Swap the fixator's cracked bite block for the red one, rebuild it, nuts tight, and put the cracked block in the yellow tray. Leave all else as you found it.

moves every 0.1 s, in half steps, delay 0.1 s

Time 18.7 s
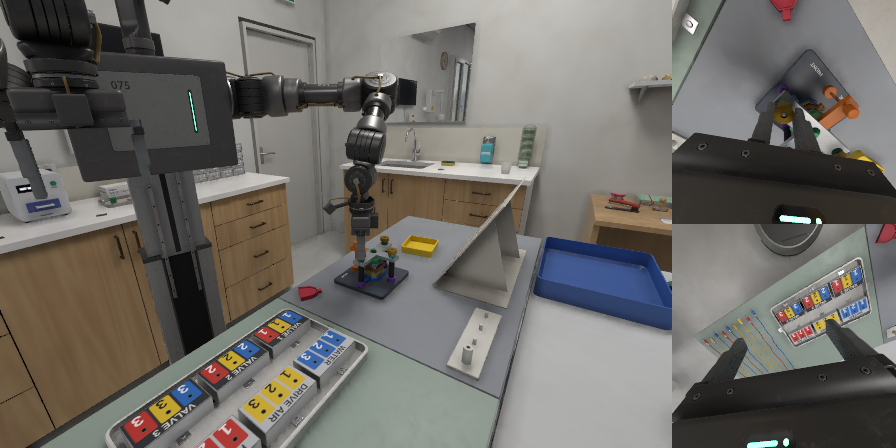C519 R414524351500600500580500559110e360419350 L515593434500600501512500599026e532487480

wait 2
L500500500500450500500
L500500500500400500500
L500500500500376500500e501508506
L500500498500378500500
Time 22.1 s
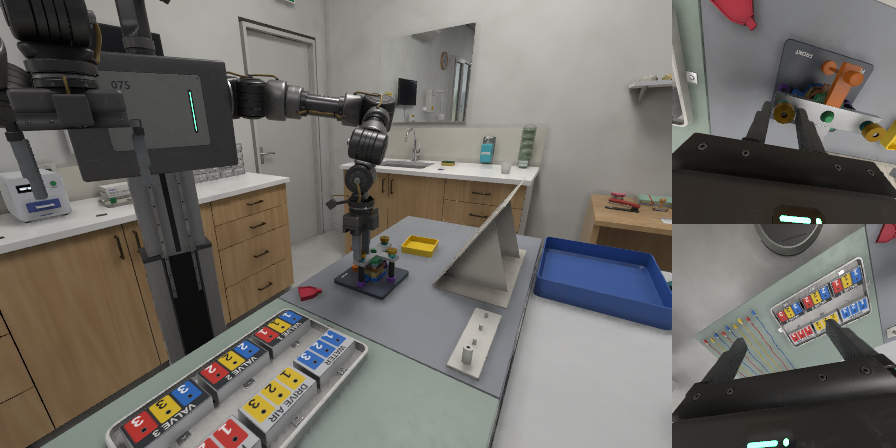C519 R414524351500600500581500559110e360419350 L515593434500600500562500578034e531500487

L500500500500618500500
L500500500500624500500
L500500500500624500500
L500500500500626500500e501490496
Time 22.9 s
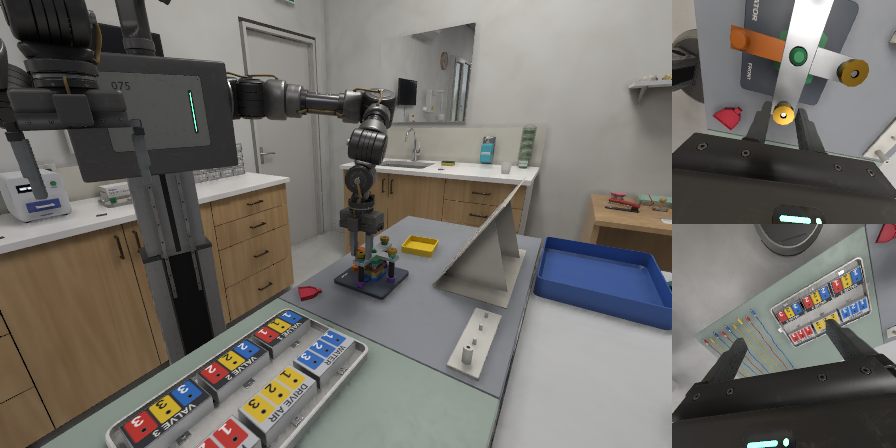C519 R414524351500600500581500559110e359419351 L515593434500600500566500425034e532496486

L500500500500624500500
L500500500500624498500e501488494
L500500500500624500500
L500500500500624500500
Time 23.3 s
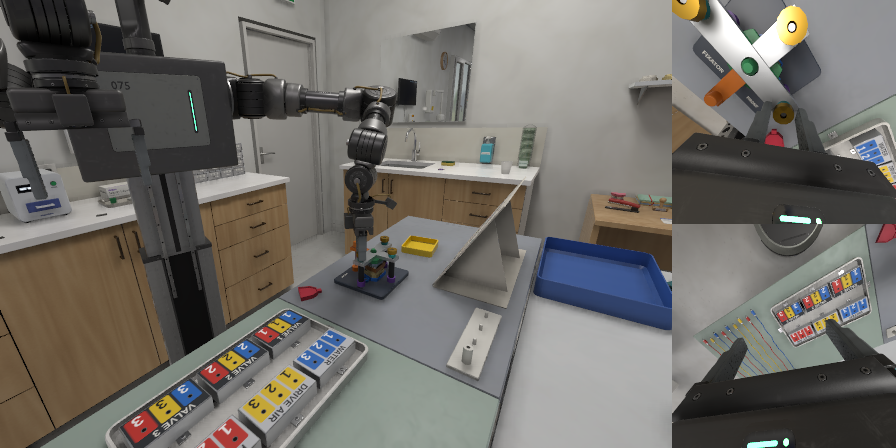C519 R414524351500600500581500559110e360419351 L515593434500600500483500401034e532494484

L500500500500624500500
L500498500500624500500e501488496
L500498502500626500500
L500500500500626500500
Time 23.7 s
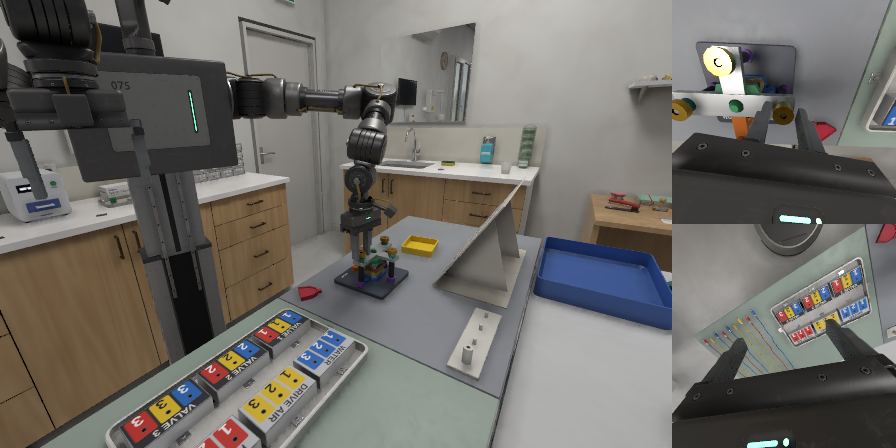C519 R414524351500600500581500559110e360419351 L515593434500600500419500442034e532493484

L500500500500624500500e501488496
L500500500500624500500
L498500500500626502500
L500500500500624502500e500484492
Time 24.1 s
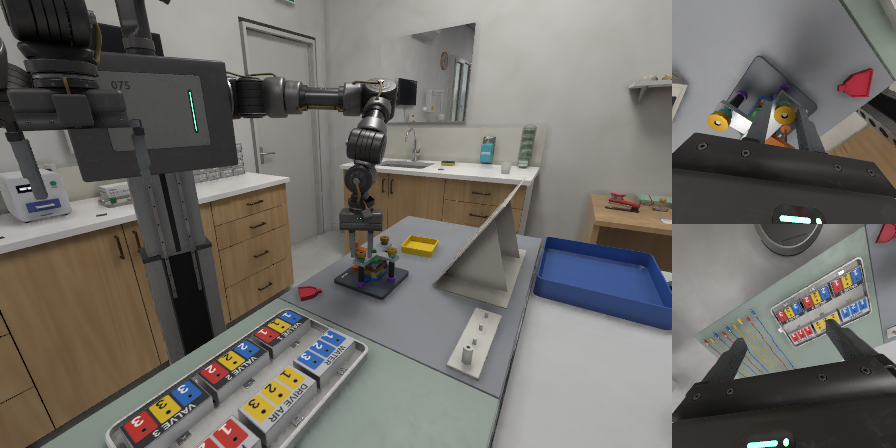C519 R414524351500600500580500559110e360419351 L515593434500600500407500538034e532490482

L500498500500624500500
L500498500500618500466
L500500500500588500500
L500500500500554500500
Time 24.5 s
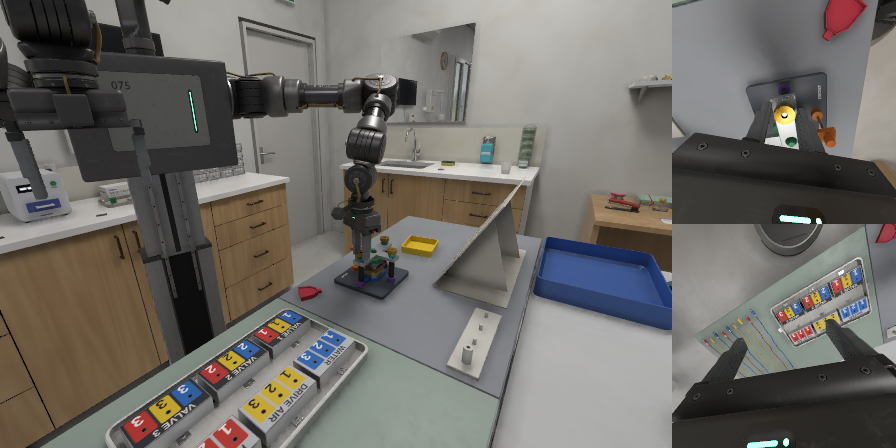C519 R414524351500600500581500559110e360419351 L515593434500600500467500594030e532488481

L500500498500524500500
hold
hold
hold
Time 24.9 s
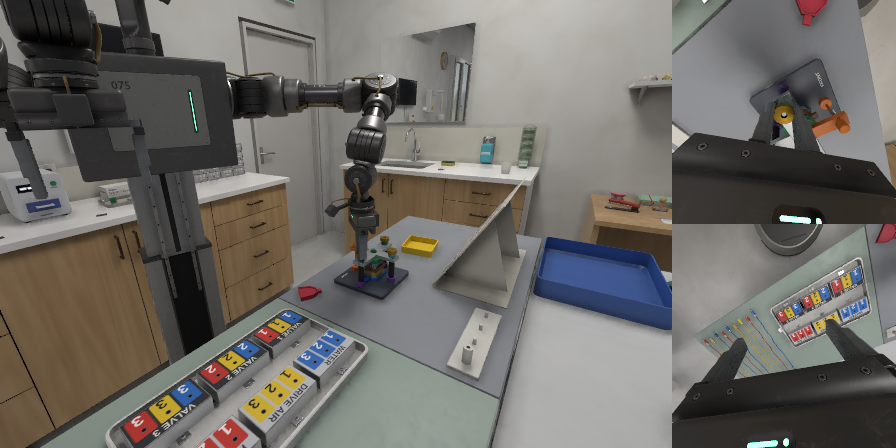C519 R414524351500600500580500559110e360419351 L515593434500600500483500599025e532488481

hold
L500500500500450500500
L500500500500400500500
L500500498500378500500e501508506
L500500498500376500500
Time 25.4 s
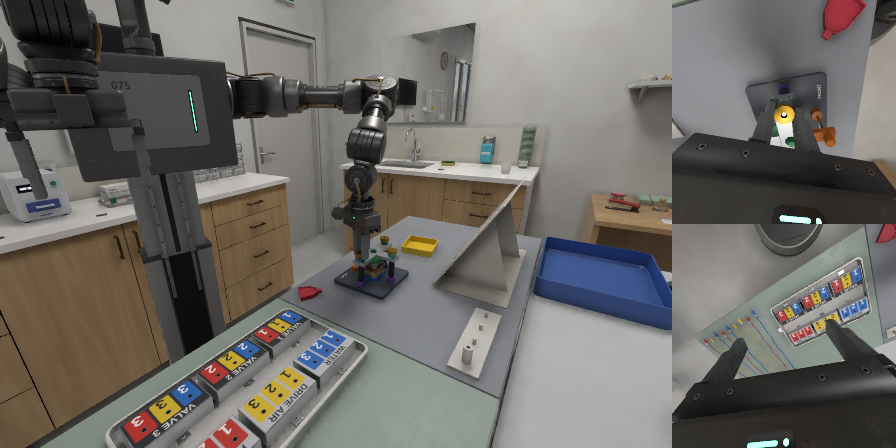C519 R414524351500600500581500559110e360419350 L515593434499600500433499574025e532489482

L500500498500376498500
L500500498500374498500
L500500498500376500500e500506502
L500500498500374500500
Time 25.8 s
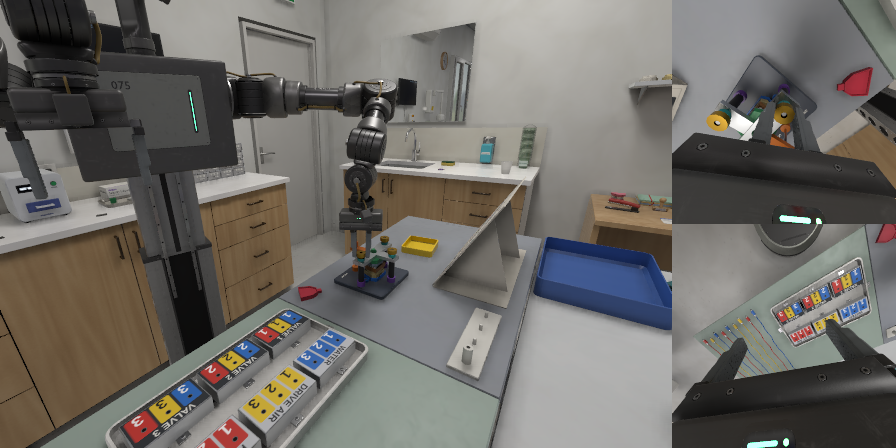C519 R414524351500600500581500559110e360419350 L515593434500600500400500506025e532491483

L500500498500374500500
L500500498500376500500
L500500498500376498500e501508506
L500500498500376498500
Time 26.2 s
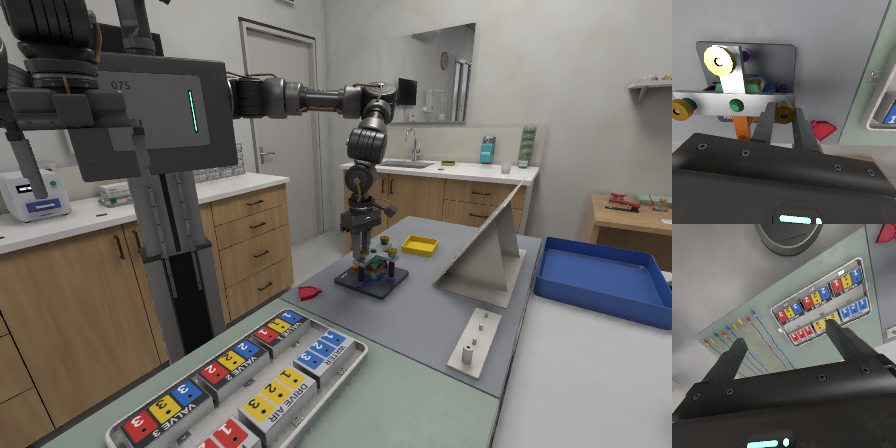C519 R414524351500600500580500559110e360419350 L515593434499600500442500418025e532493484

L500500498500376498500
L500500498500374500500e500504502
L500500498500374500500
L500500498500374498500
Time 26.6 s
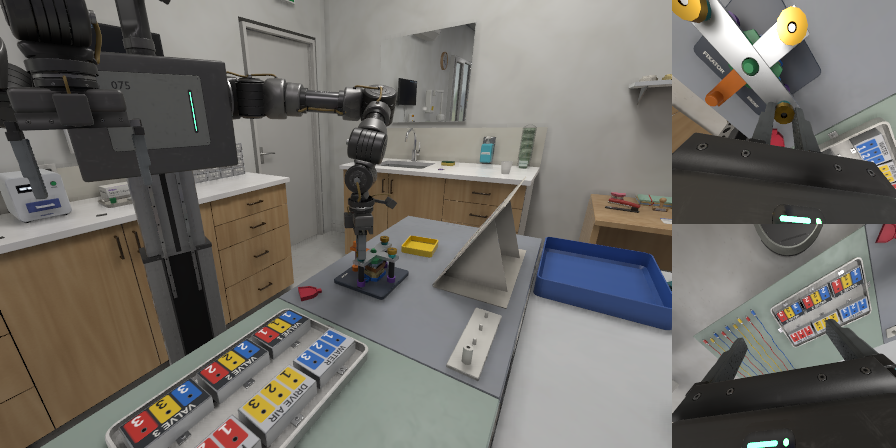C519 R414524351500600500581500559110e360419350 L515593434500600500528500404025e532495485

L500500498500376498500
L500500498500376500500
L500500498500376500500e500506502
L500500500500374500500
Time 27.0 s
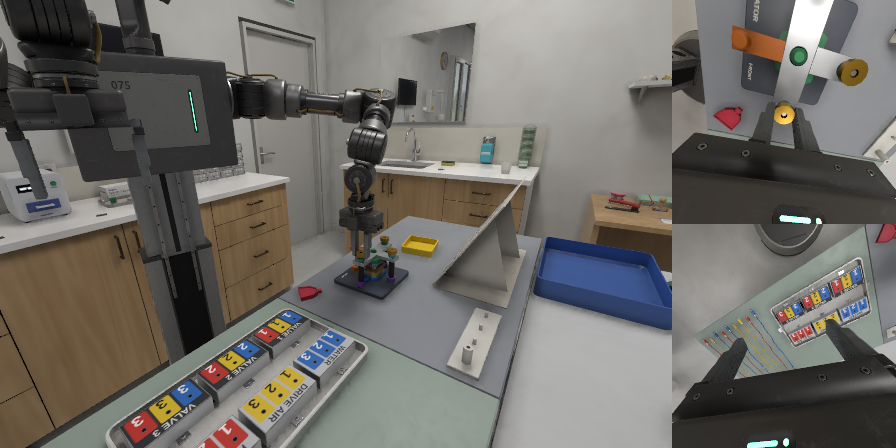C519 R414524351500600500581500559110e360419350 L515592434500600500592500462025e531497486

L500500500500376500500
L500500500500376500500e500504502
L500500500500374500500
L500500500500382500510
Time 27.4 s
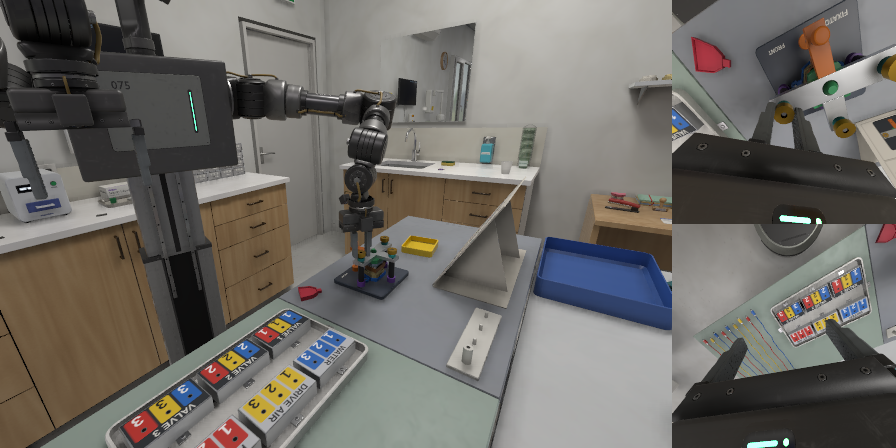C519 R414524351500600500581500559110e360419350 L515592434500600500588500548025e531498486

L500500500500426500509
L500500498500470500500
hold
L498500500500508500500
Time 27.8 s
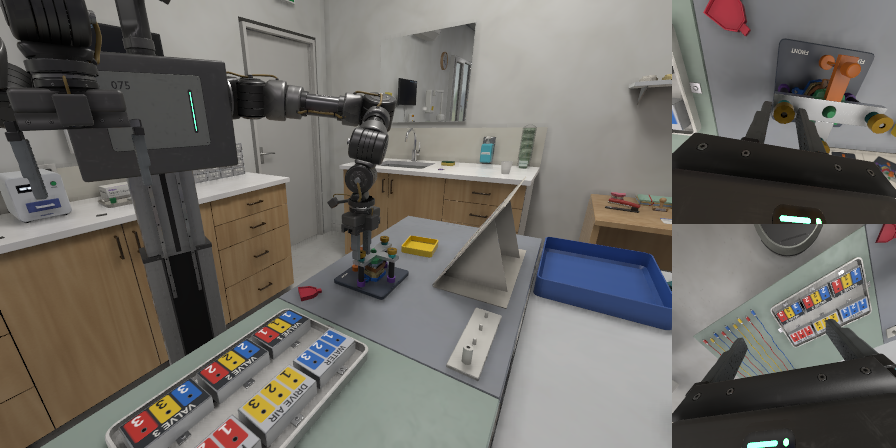C519 R414524351500600500581500559110e360419350 L515592434500600500567500575035e531499487

L498500502500550500500
L500500500500596500500e501492496
L500500500500620500500
L500500500500624500500
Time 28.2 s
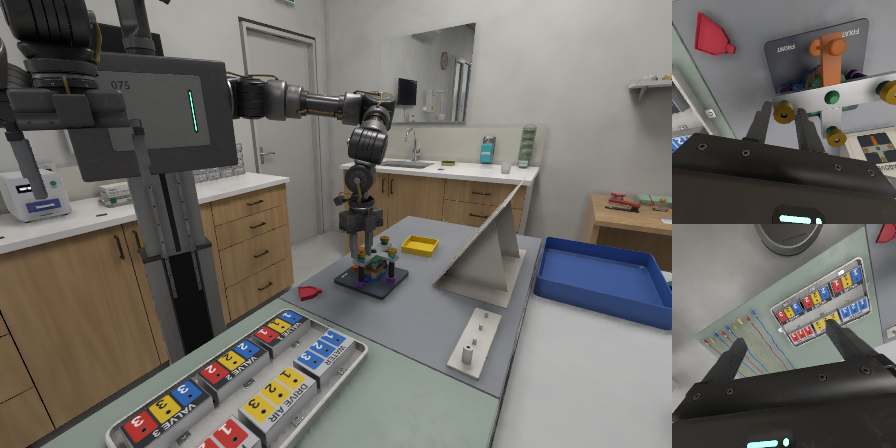C519 R414524351500600500581500559110e360419350 L515593434500600500596500527034e531498486

L500500500500626500500e501490496
L500498500500626500500
L498498500500624500500
L500500500500624500500e501490496
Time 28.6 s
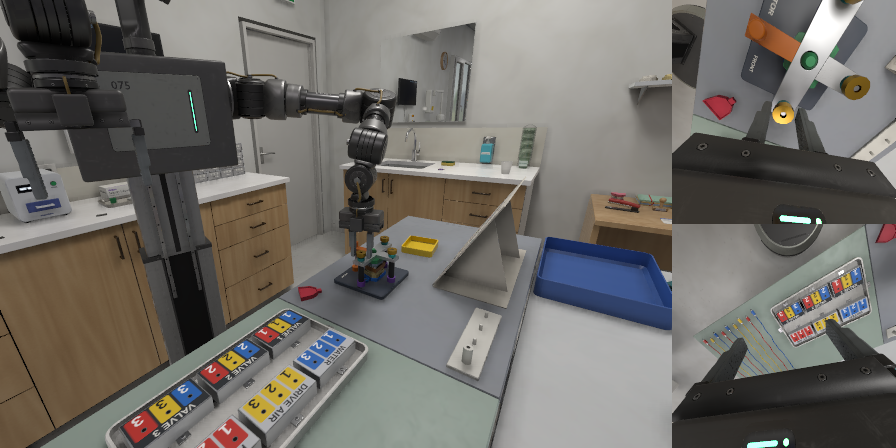C519 R414524351500600500581500559110e360419350 L515592434500600500581500441034e531497486

L500500500500624500500
L500500500500624500500
L500500500500624500500
L500500500500626500500e501486494
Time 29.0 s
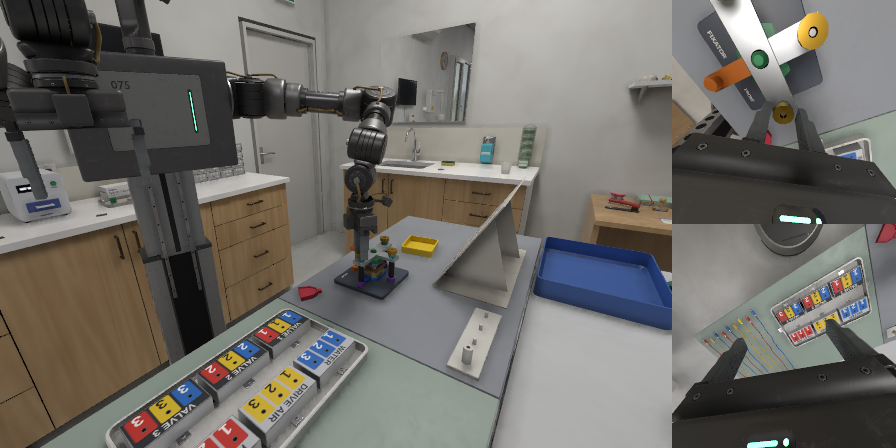C519 R414524351500600500581500559110e360419350 L515593434500600500505500400034e532495485

L500500502500624500500
L500498500500624500500
L500498500500626500500
L500500500500626500500e501488496
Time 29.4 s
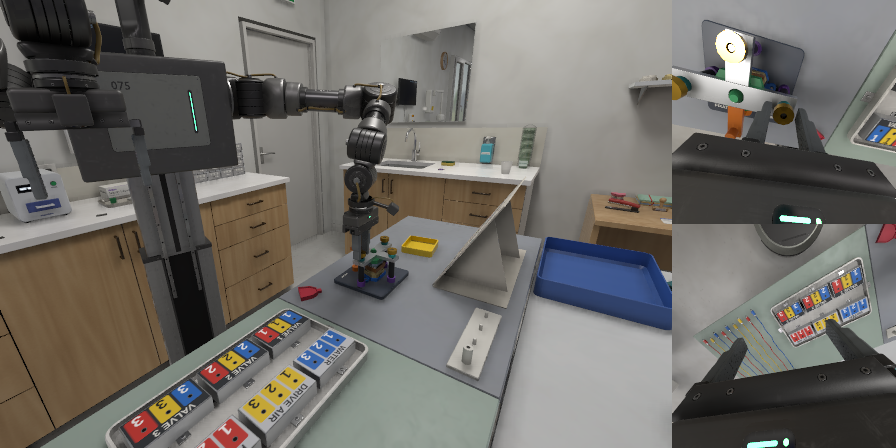C519 R414524351500600500580500559110e360419351 L515592434500600500433500426034e532493484

L500500502500624500500
L500500500500624502500
L498500500500624502500
L500500500500624500500e500488492
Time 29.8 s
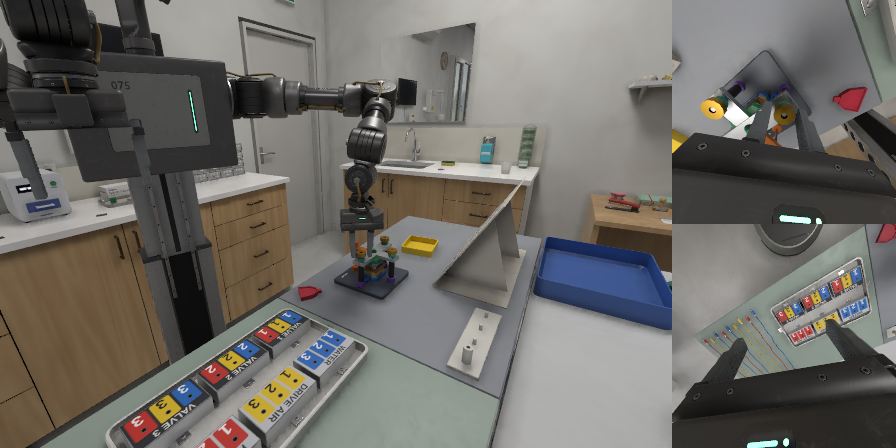C519 R414524351500600500581500559110e360419351 L515593434499600500401499517034e532491483

L500500500500626500500
L500498500500626500500
L500498500500624500500e499488494
L500498500500618500466
